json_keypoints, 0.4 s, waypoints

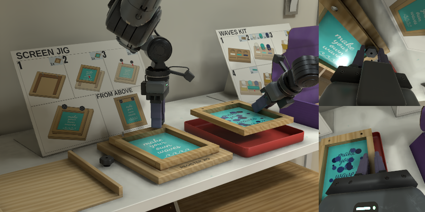R 461 -241 78, 76 8 -64, 11 -99 0, 19. L 538 65 58, 0 0 -100, 79 -61 0, 41. Base. Camera -548 622 450, 85 -44 -27, -46 -89 -1
{"right": {"points": [369.6, -250.2, 155.1, 459.1, -221.3, 78.0, 463.3, -260.3, 78.2]}, "left": {"points": [538.8, 64.5, 177.9, 562.4, 46.2, 57.7, 514.5, 83.6, 58.0]}, "base": [0.0, 0.0, 0.000]}

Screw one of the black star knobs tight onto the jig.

{"right": {"points": [369.9, -250.1, 156.0, 460.2, -230.7, 78.8, 462.3, -250.8, 78.9]}, "left": {"points": [538.5, 65.1, 177.8, 546.6, 59.2, 57.8, 530.2, 72.0, 57.9]}, "base": [0.6, 0.5, -0.001]}
